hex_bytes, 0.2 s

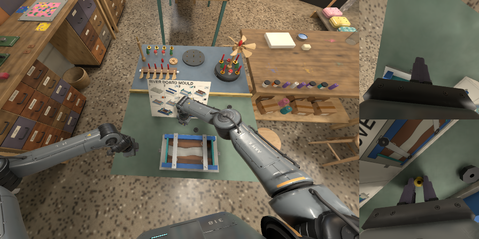R 29 872 341, 0 100 0, 84 0 -54, 23. L -273 754 115, 0 100 0, -21 0 98, 0. Base. Head -12 67. Camera 1706, 0 92 39, 100 0 0

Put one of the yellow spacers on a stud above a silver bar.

7E77FB774800800800FFF800800800800800800FFC800800800800800
